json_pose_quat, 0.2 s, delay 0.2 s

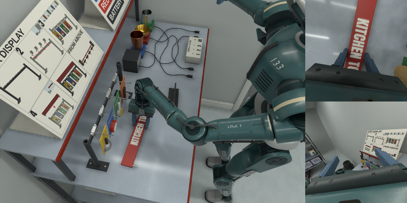R 367 -78 570, 64 76 -7, 76 -64 0, 110. L 555 102 15, 4 36 -93, 99 -12 0, 50. Base. Camera 419 626 954, 9 -57 -81, -99 -16 0
{"right": {"position": [0.367, -0.078, 0.570], "rotation": [0.289, -0.664, -0.307, -0.618], "gripper": 0.110}, "left": {"position": [0.555, 0.102, 0.015], "rotation": [0.120, -0.735, -0.653, -0.137], "gripper": 0.050}, "base": [0.000, 0.000, 0.000]}

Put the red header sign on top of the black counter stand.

{"right": {"position": [0.368, -0.078, 0.570]}, "left": {"position": [0.557, 0.102, 0.023], "rotation": [0.116, -0.734, -0.654, -0.140], "gripper": 0.040}}
